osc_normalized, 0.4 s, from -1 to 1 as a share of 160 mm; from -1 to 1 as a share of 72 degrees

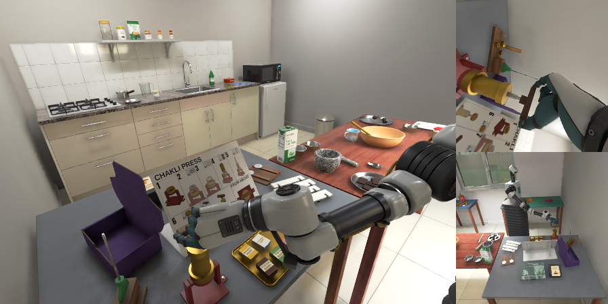R 705 -392 242, 27 -87 -42, 96 30 1, 54, tips 15 0 124, 15 95 126, 6 44 68, -10 40 61, -21 39 55. Base. Camera 770 -4 594, -33 -85 -41, -93 38 -5

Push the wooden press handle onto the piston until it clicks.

[-0.001, 0.001, 0.002, 0.000, 0.000, 0.000, 0.17, 0.000, 0.000, 0.000, 0.000, 0.000, 0.000, 0.000, 0.000, -0.018, 0.001, 0.006, -0.016, -0.004, 0.007, -0.014, 0.000, 0.000, 0.000]
